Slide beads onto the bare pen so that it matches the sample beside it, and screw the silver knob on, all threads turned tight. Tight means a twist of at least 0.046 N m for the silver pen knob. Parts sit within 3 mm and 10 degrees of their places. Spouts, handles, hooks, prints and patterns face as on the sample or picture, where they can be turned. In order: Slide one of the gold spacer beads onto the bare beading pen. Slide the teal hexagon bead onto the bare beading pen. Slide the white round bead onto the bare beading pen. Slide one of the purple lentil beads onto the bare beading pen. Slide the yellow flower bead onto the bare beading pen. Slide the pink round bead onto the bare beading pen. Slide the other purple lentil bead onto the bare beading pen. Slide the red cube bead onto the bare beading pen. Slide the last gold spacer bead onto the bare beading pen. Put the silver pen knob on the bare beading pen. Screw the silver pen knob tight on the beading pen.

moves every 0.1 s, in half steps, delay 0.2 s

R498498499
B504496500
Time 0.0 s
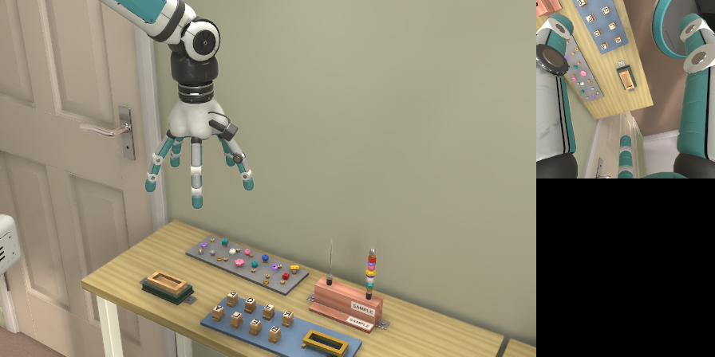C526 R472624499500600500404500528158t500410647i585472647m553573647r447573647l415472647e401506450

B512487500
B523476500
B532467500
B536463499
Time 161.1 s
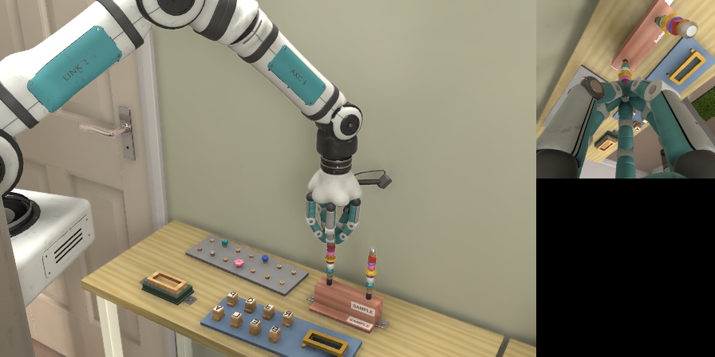C526 R535665517500600500424500435010t500488646i511496647m507510647r492511647l487496647e464538479

R497496498501472498500i501500500r499501500l499500500
R498496499501442498500t500497500i502499500m501502500r498502500l497499500
R498498499500410500500i504499499m502503499r498503499l496499499
R498498499500396500500r499502500
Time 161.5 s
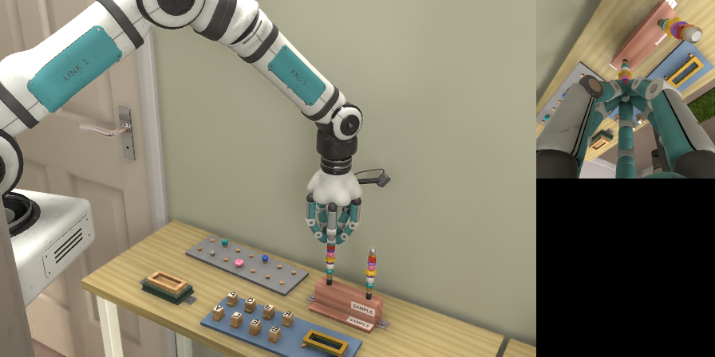C526 R534665516500600500432500427013t500486647i512496647m509511647r491512647l486496647e464538479

R497498498500394500500i503499500l499499500
R497498498500394500500t500499500
R496498499500392500500
R497498501500392500500r500499500
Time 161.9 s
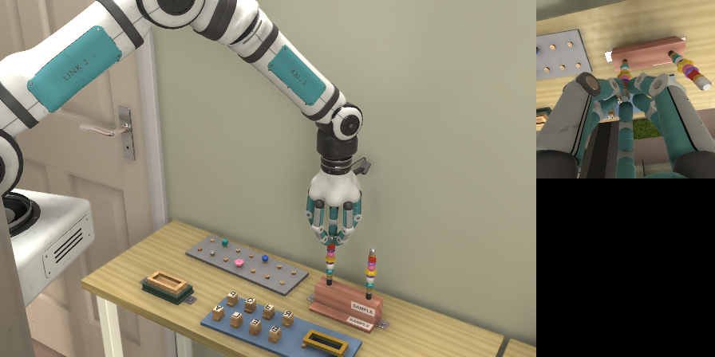C526 R535665517500600500497500400018t500484647i516495646m510514646r490515647l483495646e464538479

R498496499500394500500
R498496499500394500500
R498498499501392498500
R497498498501392498500
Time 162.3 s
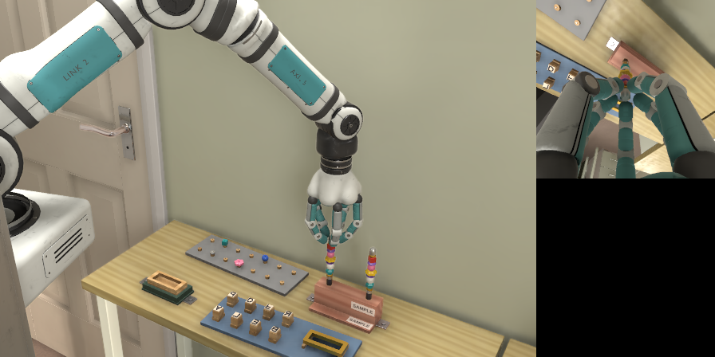C526 R534665517500600500570500428019t500483647i516495647m511514646r490514647l483494647e464539479

R497498498498394499500
R498498499498394499500
R498498499500394500500
R498498499500394500500
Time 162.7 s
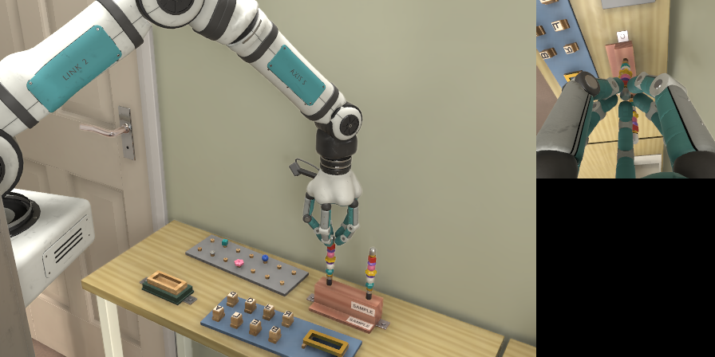C526 R534665517500600500600500500019t500483647i516495647m511514646r490514647l483494647e464538479

R497498498500392500500
R497498498500392500500
R498496499498394499500
R498496499498394499500
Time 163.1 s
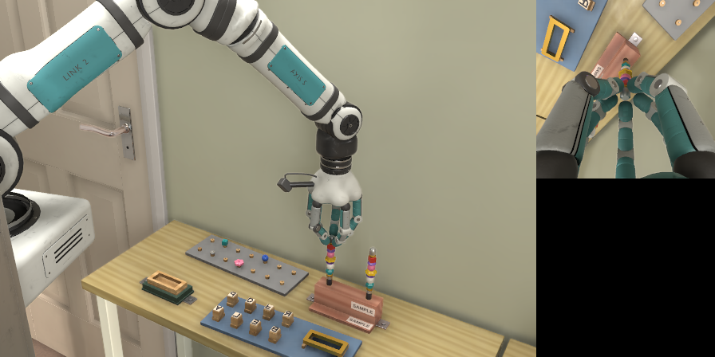C526 R534665517500600500569500572019t500483647i516495647m511514646r490514647l483494647e464538479

R497498501500394500500
R498498499500392500500
R497498498500392500500
R497498498500394500500
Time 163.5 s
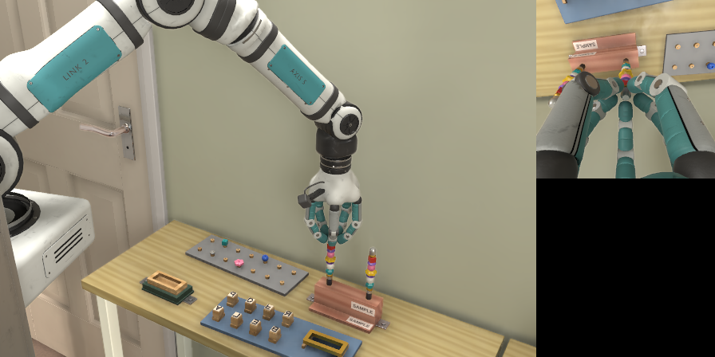C526 R534665517500600500497500600019t500483647i516495647m511514646r490514647l483494647e464538479

R498498499500394500500
R498498499500394500500
R497498498498394499500
R497496498498392499500
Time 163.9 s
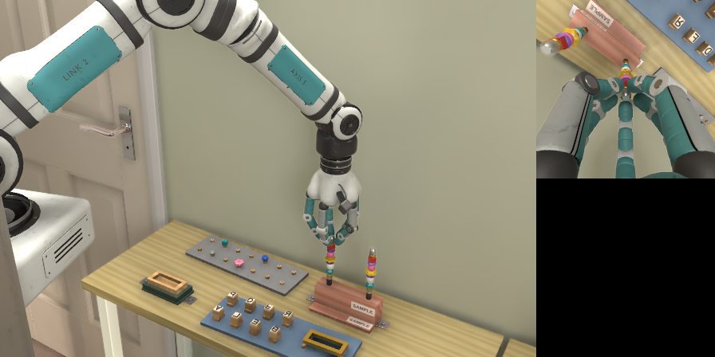C526 R534665517500600500426500567019t500483647i516495647m511514646r490514647l483494647e464539479

R498496499500392500500
R498498499500414500500
R498498499500456500500
hold
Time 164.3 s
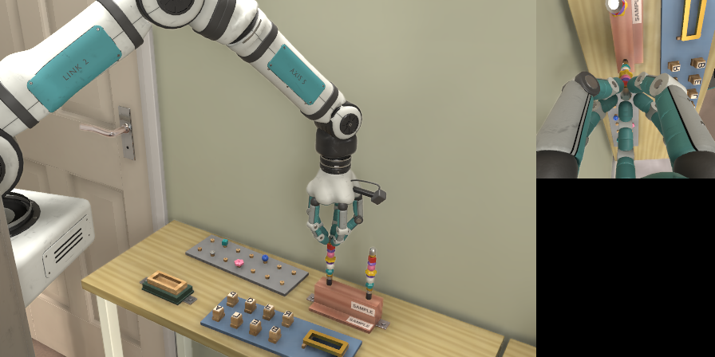C526 R534665517500600499400500494019t500483647i516495647m511514646r490514647l483494647e464538480

hold
R497498498
Rt500503500i496501500m498498501r502497500l504502500
R498498499500506500500t500505500i495502500m497497501r503496500l506502500
R500498500500512500500t500505500i494502500m497496500r503495500
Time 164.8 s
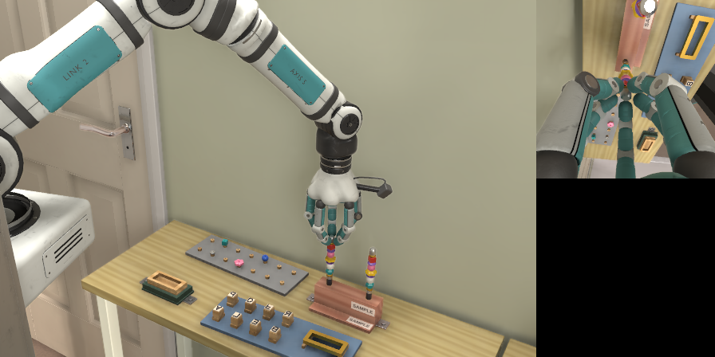C526 R534665517500600499403500475019t500483647i516495647m511514646r490514647l483494647e464538480

R498498499501516498500t500505500i494502499m496495499r504495499l506502499
R497496498501536498500t500505500i499501499m496495499r501499499l506502499
R497498498500572500500t500503498i495502497m497496498r503496497l505502497
R498498499500596500500t500505496i490503494m495493494r506492494l509503494
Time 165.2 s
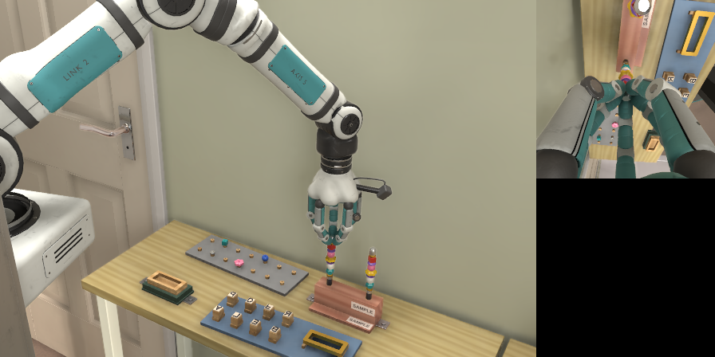C526 R535665517500600500402500482011t500487647i512496648m508511647r492511648l488496648e464538480

R498498499500604500500t500507495i487504493m493490492r507489493l512503492
R497498498501606498500i488504493m493491493l511503493
R497498498501608498500i489504494r506491494
R498496499502606501500
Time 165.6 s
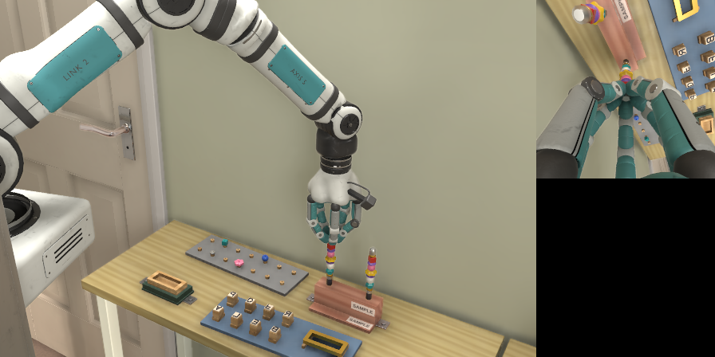C526 R534665517500600499410500544009t500488646i512496647m508510647r493510647l489496647e464539480

R498496499502606501500
R498498499500606500500
R497498498500606500500
R497498498501608498500
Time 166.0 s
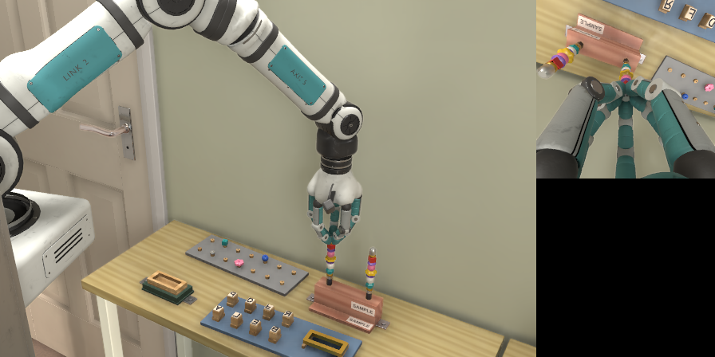C526 R534665517500600500469500595009t500488646i511496647m507510647r493510647l489496647e464538479

R498498499501608498500
R498498499500606500500
R498498499500606500500
R498498499500606500500
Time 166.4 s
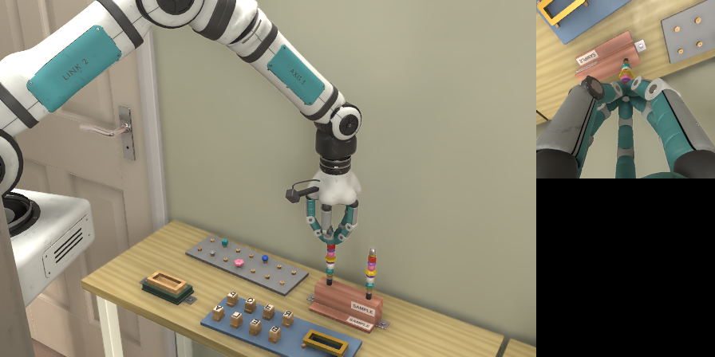C526 R534665517501600500547500588009t500488646i511496647m507510647r493510647l489496647e464538479

R498496499503606499500
R498498499503608499500
R497498498500608500500
R497496498500606500500
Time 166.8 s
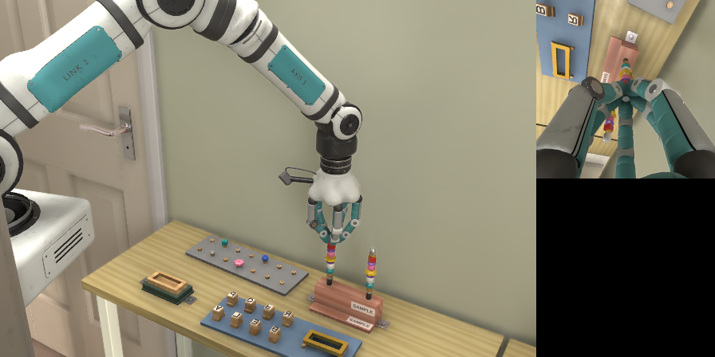C526 R534665517500600500596500529009t500488646i511496647m507510647r493510647l489496647e464538479

R498498499500606500500
R498498499500606500500
R498498499500606500500
R498498499501606498500
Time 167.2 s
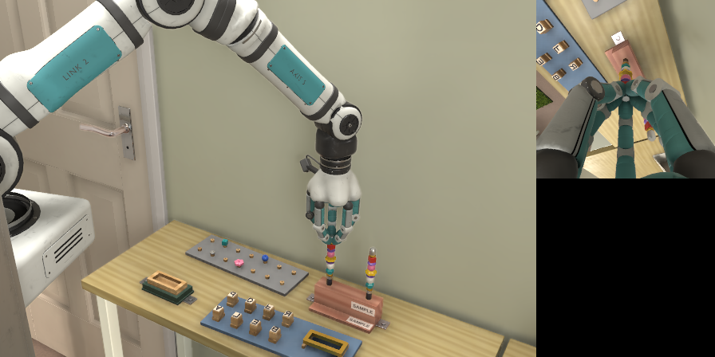C526 R534665517500600500587500451009t500488646i511496647m508510647r493510647l489496647e464538479

R498498499501608498500
R497496498500608500500
R497498498502606501500
R499498497500606500500
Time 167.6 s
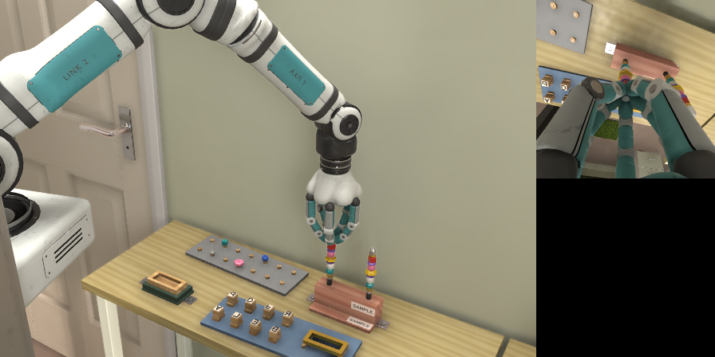C526 R534665517500600500526500403009t500488646i511496647m508510647r493510647l489496647e464538479

R499496497500606500500
R498498499500604500500i490506493m493493494r504490494l511502494
R497498498500572500500
R497498498500530500500
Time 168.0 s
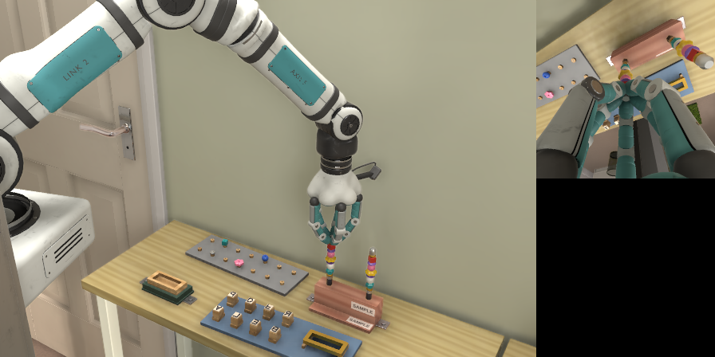C526 R534665517500600500450500414009t500488646i511495647m508510647r493511647l489497647e464539479

hold
hold
Ri490505494m494493495r505491495
R498498499500502500500t500503499i495502498m497497498r502496498l505501498
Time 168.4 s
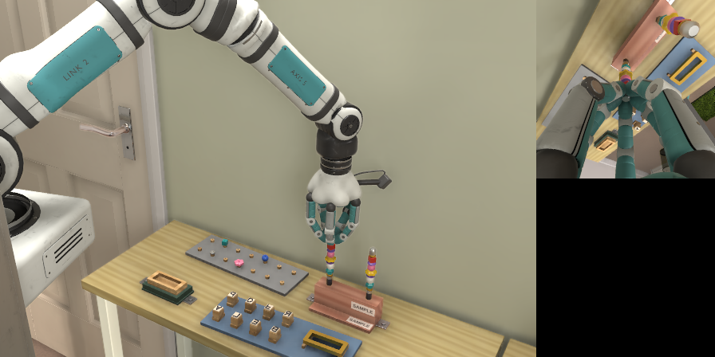C526 R534665517500600500424500434009t500488646i511496647m507510646r492510647l489496647e464539479

Rt500499500i500499500m501500500r501500500l500501500
Ri501500500r500501500l499500500
R498498499501496498500m500501500r499500500
R498498499501486498500t500499499i501500499m500501499r499500499l499499499
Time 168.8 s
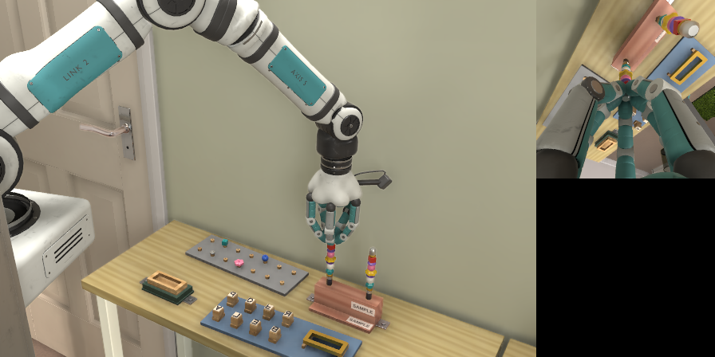C526 R534665517500600500424500435010t500488647i512496647m508511647r492510647l488496647e464539479

R498498499500472500500t500498499i501500499m501501499r499501499l499499499
R497498498500440500500t500496499i504499499m502503499r498503499l496499499
R497496498498410499500t500497500i503499500m502502500r498503500l497499500
R498496499498396499500l497499500
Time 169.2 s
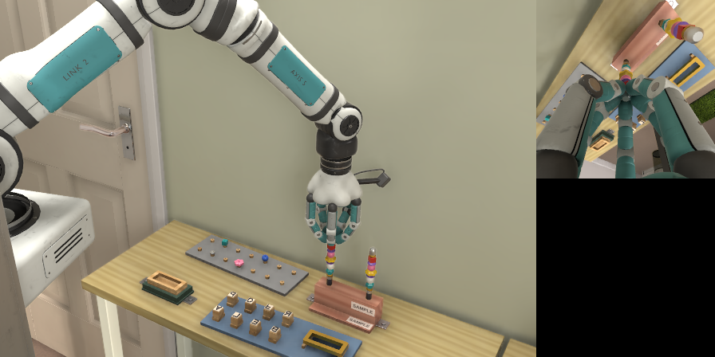C526 R534666517500600500431500427013t500486646i513496647m508512646r491511647l487495647e464539479

R498498499500394500500t500499501
R497498498500394500500l499500500
R497498498500394500500
R498498499500392500500
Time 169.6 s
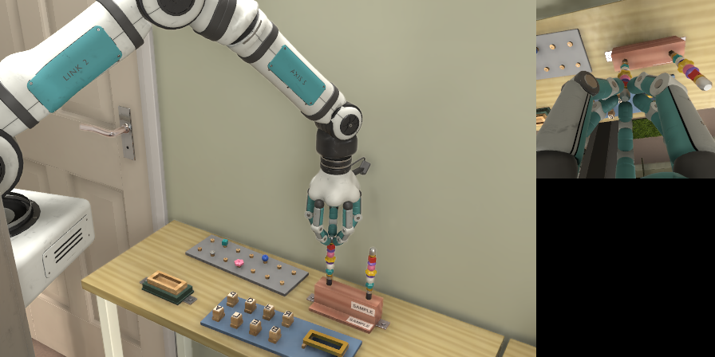C526 R534665517500600500497500400018t500483646i516495646m510514646r489514646l484494646e464539480

R498498499500392500500
R497496498500394500500
R497496498500394500500
R498498499500392500500
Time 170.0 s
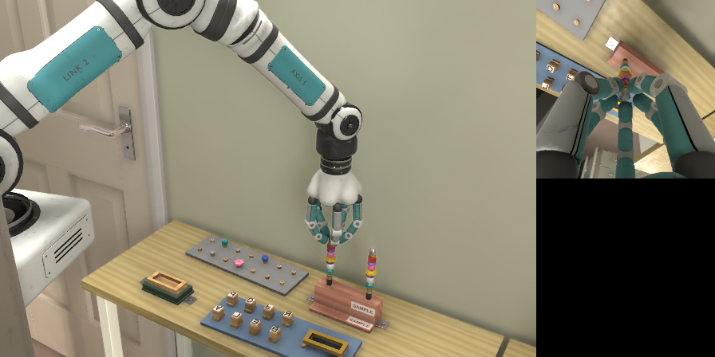C526 R534666517500600500570500428019t500482647i516495646m510514646r489514646l483495646e464539479

R498498499500392500500
R498498499500394500500
R498498499500394500500
R497498498500392500500
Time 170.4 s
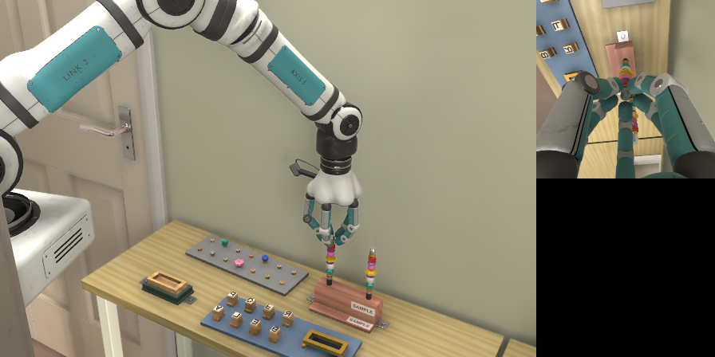C526 R534665517500600500600500501019t500482647i516495646m510514646r489514646l483495646e464539479

R497498498500392500500
R498496499500394500500
R498498499500394500500
R498498499501392498500
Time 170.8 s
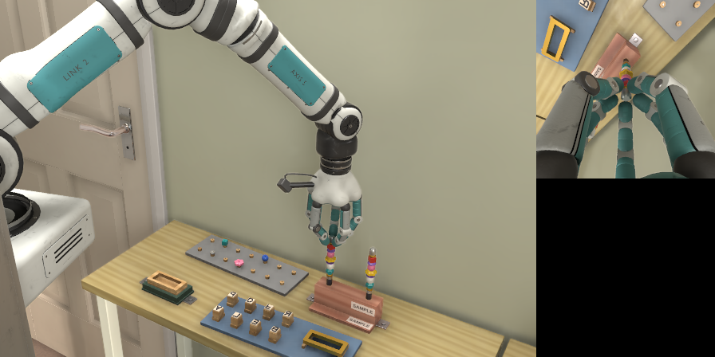C526 R534665517500600500569500572019t500482647i516495646m510514646r489514646l483495646e464539479

R498498499501392498500
R497496498498394499500
R497498498498394499500
R497498501500392500500
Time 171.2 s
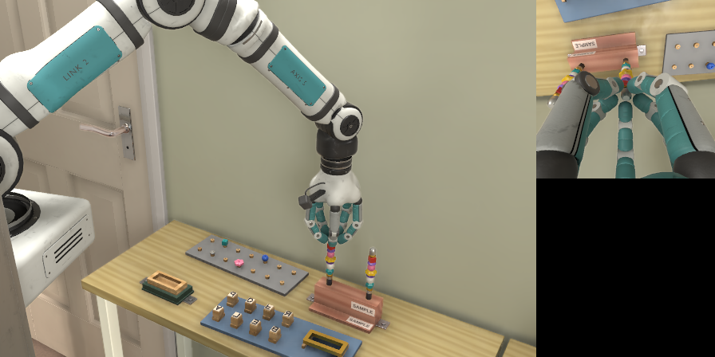C526 R535665517500600501496499600019t500482647i516495646m510514646r489514646l483495646e464538479

R498498499500392500500
R498496499500394500500
R497496498500394500500
R497498498500392500500
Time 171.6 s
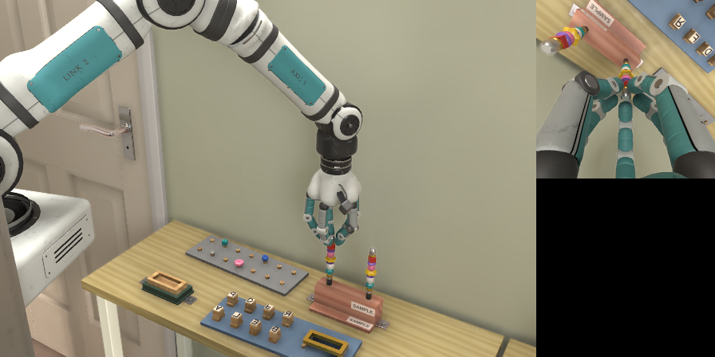C526 R534665517500600500426500567019t500482647i516495646m510514646r489514646l483495646e464539479

R497498498501392498500
R498498499501414498500
R498498499500456500500
hold
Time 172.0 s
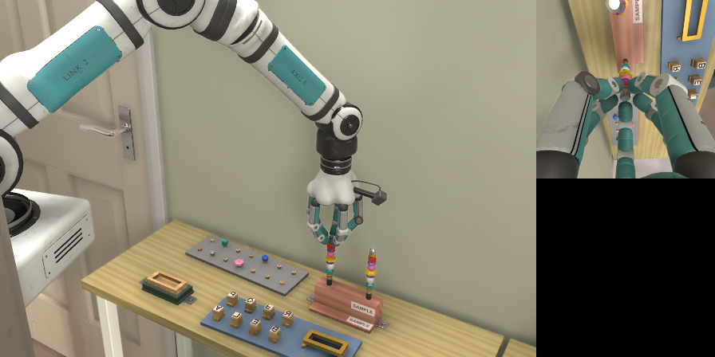C526 R534665517500600500400500493019t500482647i516495646m510514646r489514646l483495646e464538479

hold
hold
R498498499501504498500t500503500i497501500m499499501r502498500l503501500
R498498499501510498500t500505500i496501500m498497501r503496500l504501500
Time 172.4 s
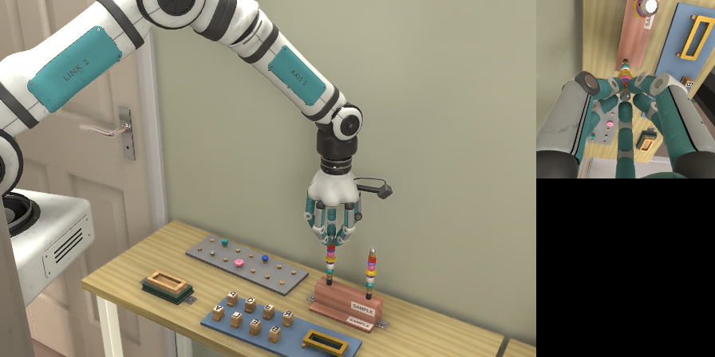C526 R534665517500600500404500474019t500482647i516495646m510514646r489514646l483495646e464539479

R498498499500516500500t500505500i495501500l504502500
R497496498500524500500t500505500i495501500m497496500r503496500l505502500
R497498498500556500500t500505500i495502500m496495500r503496500l505502500
R497498498500590500500t500500499i500500499m498497500r500500499l503501500
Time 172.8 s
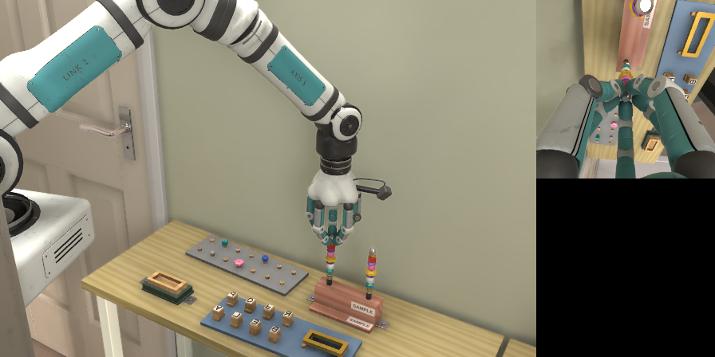C526 R534666517500600500402500479014t500486647i514496647m509513647r491512647l486495647e464539479

R498498499500604500500t500504497i495502496m496495496r503495496l505501496
R498500499500606500500t500507495i490504493m493492493r505490493l510501493
R498498499500606500500t500508496i489505494m492493493l511500493
R498496499500608500500i491506495m491494494r504490495
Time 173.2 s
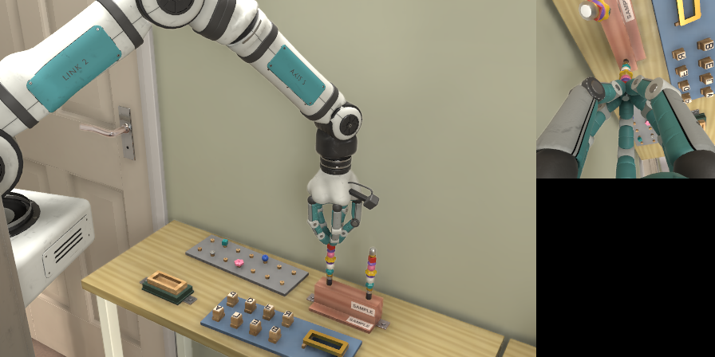C526 R534665517500600500407500537010t500487647i512495647m509509648r493512647l487498648e464538479

R498496499500608500500m490496494r502490495l510498495
R498496499501608498500m490495494l511497495
R498496499501608498500m490495494r503490495
R498496499500606500500
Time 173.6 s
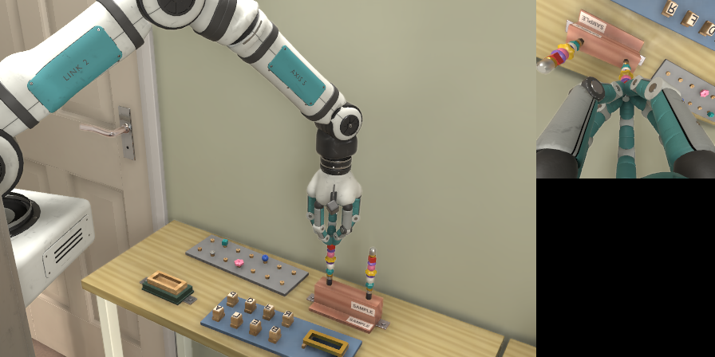C526 R534666517500600500461500592009t500488646i511495646m509509647r494511646l488498646e464539480

R498496499502606501500
R498496499501608498500
R498496499501608498500i492508495m490496495r502490495l511497495
R498496499500608500500
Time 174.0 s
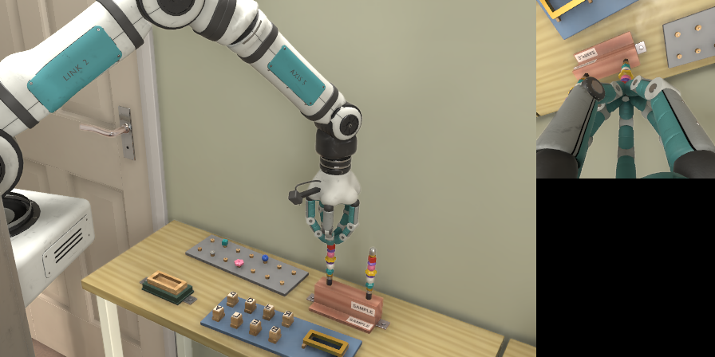C526 R534666517500600500539500592009t500488647i511495646m509509646r494511646l488497646e464539480

R498498499502592501500i493510495m488497495r500488495
R498498499501550498500r499487495l512497494
hold
R499498497500502500500l511501494
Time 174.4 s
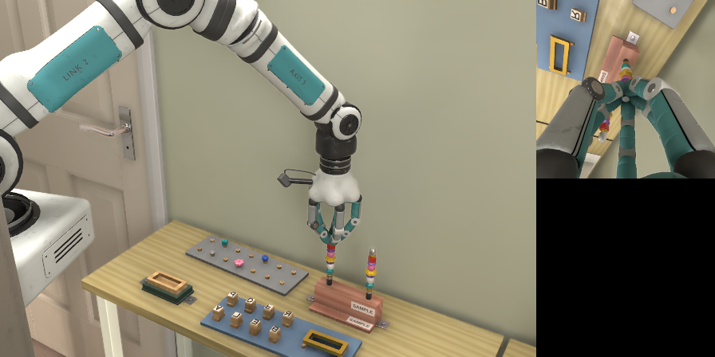C526 R534666517500600500592500540009t500488647i510494646m509509646r495511646l488496646e464539480

Rm492495495l510503494
Ri493506495m494494495r505490494l510505494
hold
R498498499500520500500
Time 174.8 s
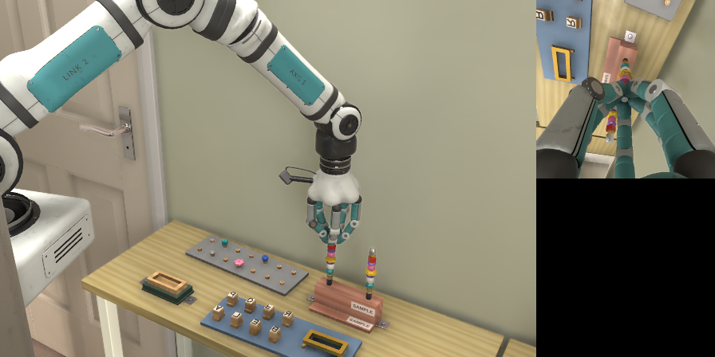C526 R534665517500600500594500533009t500488647i510497646m505511646r491510647l489493647e464538480

R498498499502548501500t500507496i493505496l510506494
R498498499502544501500
R498498496500520500500
Rt500506497i495504496m496495496r504490494l508506494
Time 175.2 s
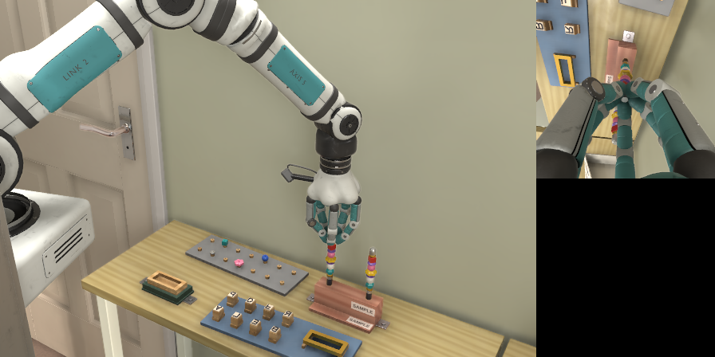C526 R534666517500600500598500517009t500489646i510497646m506510646r491510647l488494647e464539480

Ri494504496m495494496l509506494
R498498499t500507496i493504495m494493495r505489493
R498498499500504500500t500506497i495503497m495494497r504490495l508506495
R497498498500514500500t500504498i496503498m496496498r503491496l507505496
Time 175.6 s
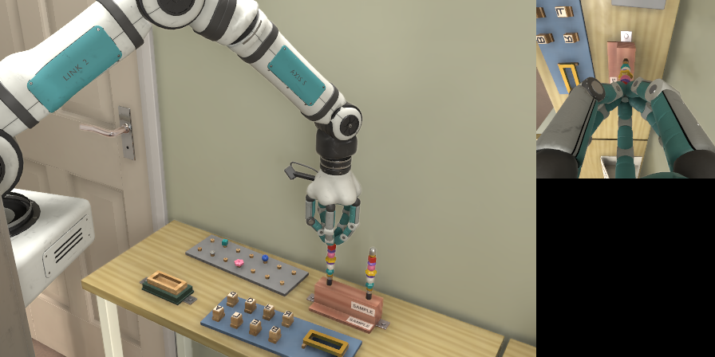C526 R534666517500600500600500509009t500489646i510497646m507510646r491511647l488495646e464539479

R497498498500530500500
R498498499500560500500m496496497r503490495l508506496
R498498499500588500500r504490494l508505495
R498498499501602498500
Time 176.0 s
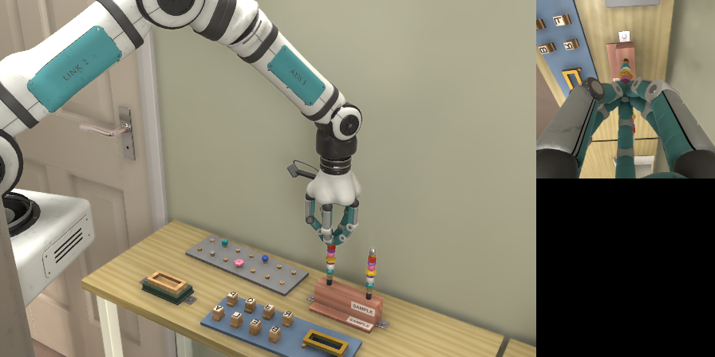C526 R534665517500600500600500497009t500488647i511497647m507510647r492511647l488496647e464539479

R499498497501604498500
R498498496502604501500t500505497i496505497m493497497r501489495l509503495
R499498497502604501500t500506497i495507496m491498496r500487494l511501494
R499498497500604500500t500507496i494508495m490497495r500485493l513499493
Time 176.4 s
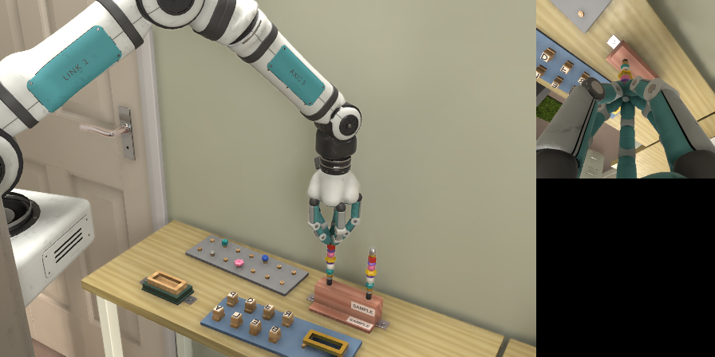C526 R534666517500600500567500426009t500488647i510494647m510508647r495512646l487499646e464538480

R497498498500604500500i495509495m489498496r499486494l512497494
R497498498500604500500i495510495m490499496l512496494
R497496498500604500500l513493495
R498496499500598500500
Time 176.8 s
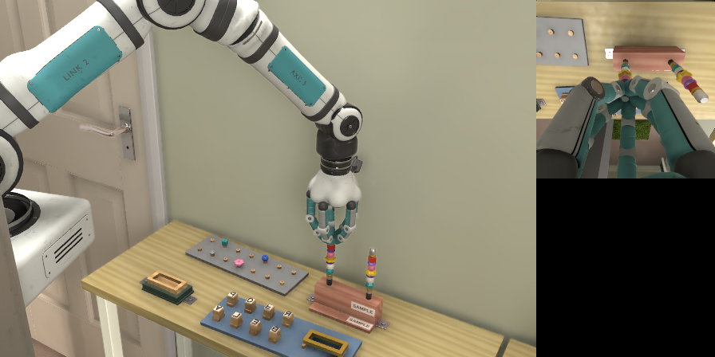C526 R534666517500600500497500400008t500488647i510494646m509507646r496511646l488501646e464539479

R497496501500562500500
R500496500500524500500i493510495r498489496l512491495
hold
hold
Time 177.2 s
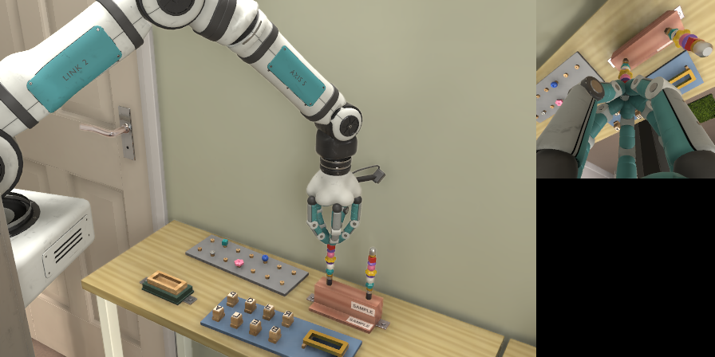C526 R534666517500600500444500417008t500487647i512495647m507509646r496510646l489502646e464539479

R498498499501528498500
R498498499499552497500
R500498500498540499500t500509495i491508494l511492495
R501498498500516500500
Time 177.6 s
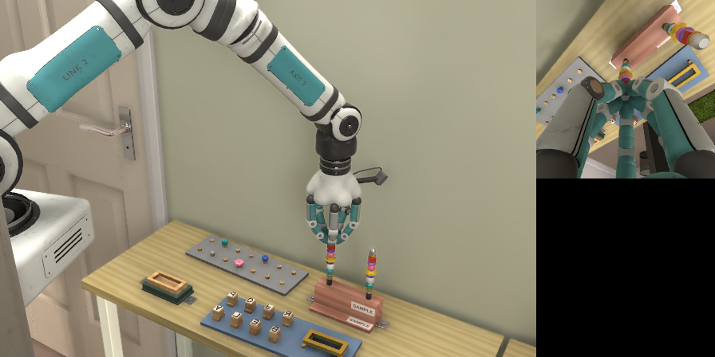C526 R534666517500600500437500422008t500487647i512497647m507510646r494510646l489501646e464538479

hold
hold
Rt500504498i495504497m497498498r500495498l505498498
R499500497t500501500i499500500m500499500r501500500l500501500
R499498497t500499500i501500500m501500500r500501500
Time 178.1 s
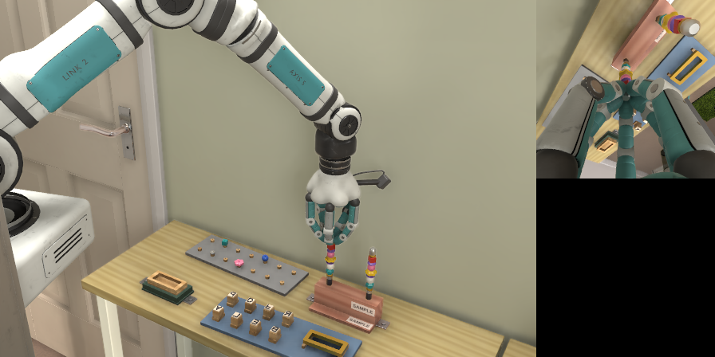C526 R534666517500600500424500435008t500487647i513497647m506511646r494510646l489498646e464538479

R499494497m500501500r499500500l500499500
R498484499t500499499i501500499m500501499r499500499l500499499
R496466499t500499499i502500499m500501499r499500499l499498499
R491448492t500495499i505499499m502504499r497503499l495497499
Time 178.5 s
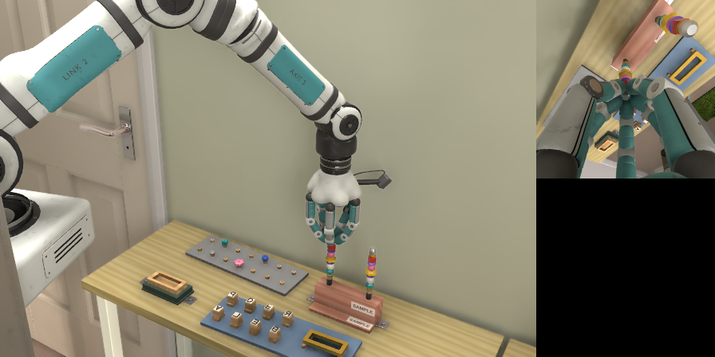C526 R534665517500600500424500435012t500486647i514496647m508512647r493511647l487499647e464538479

R486438481t500492500i508498500m505507500r495506500l492496500
R475446465t500490501i510496501m507509501r493509501l490495501
R469460453t500489500i510496500m508510501r492510501l489495501
R470478454t500489500i511496500m508510501r492510501l488495501
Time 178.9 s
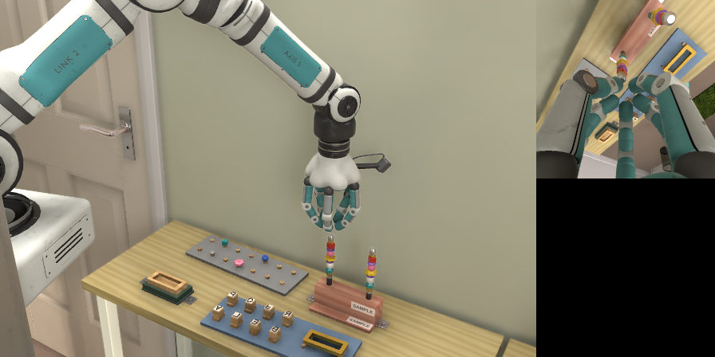C526 R533656515501600500424501435019t500482646i517495646m509514646r491513646l484496645e460532477

R475490462m506507500r494508500
R485498478
hold
hold
